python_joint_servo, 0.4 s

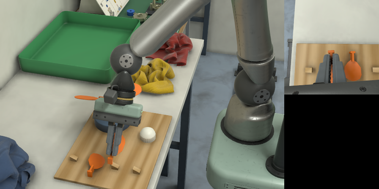R joints -26 7 14 119 32 37 101, 357 361 95, 4 49 -87, 99 8 8, 4. Torso joints 397. Camera 74 1066 816, 22 -77 -59, -96 -27 -1
arm.servo_j([-0.448, 0.128, 0.253, 2.074, 0.565, 0.652, 1.763])
arm.gripper.move(0.004)
torso.move(0.397)

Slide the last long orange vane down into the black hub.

arm.servo_j([-0.459, -0.015, 0.263, 2.082, 0.230, 0.649, 1.379])
arm.gripper.move(0.000)
